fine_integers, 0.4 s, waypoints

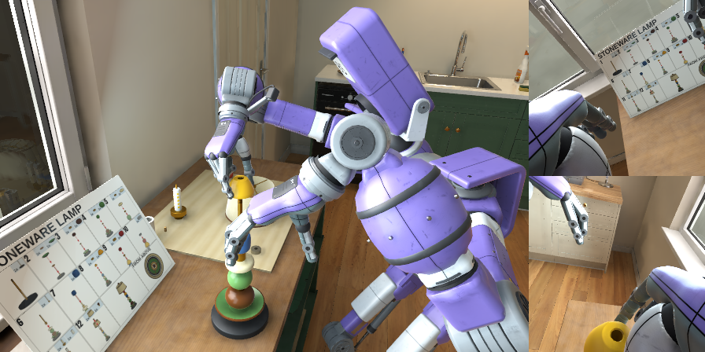R 481 3 360, -20 27 -94, 81 58 -1, 34, tips 16 12 125, 15 77 125, 6 45 62, -10 43 56. L 493 230 362, 0 0 -100, -91 42 0, 96, tips 15 12 123, 21 -106 124, 4 -106 125, -13 -107 122. Base. Camera 675 669 722, -31 -84 -44, -94 34 3
48066,277,36015,-12917,-25094,-2126,3390,1582,1240,12467,1550,7739,12517,623,4520,6225,-983,4273,5566,49290,22963,36183,-16923,26468,-18,9600,1506,1202,12308,2107,-10567,12423,399,-10621,12530,-1252,-10690,12154,0,0,0

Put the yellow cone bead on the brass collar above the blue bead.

48187,195,30707,-12625,-24551,-2530,1883,1690,2526,12356,1647,6607,12346,623,4480,6303,-980,4230,5597,49286,22971,36164,-16923,26468,-19,9600,1506,1202,12308,2107,-10567,12423,399,-10621,12530,-1252,-10690,12154,1,-1,0
